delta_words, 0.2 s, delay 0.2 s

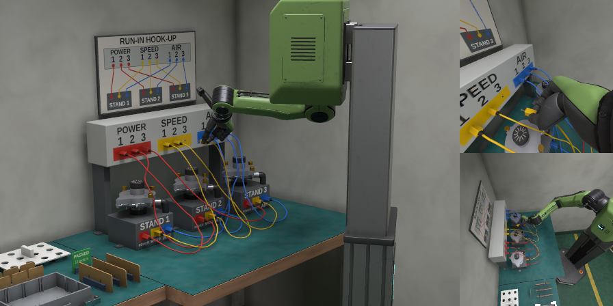R -75 454 2298, -53 79 30, 56 6 83, 1, tips 18 36 124, 16 57 125, 7 45 63, -11 43 55. Base. Camera 733, 0 21 98, 100 1 0

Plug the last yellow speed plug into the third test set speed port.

R left 39 down 13 away 63 tipnear 2 cw 6 tipleft 4 close 1t503525489i506474487m500500500r500500500 B500500500
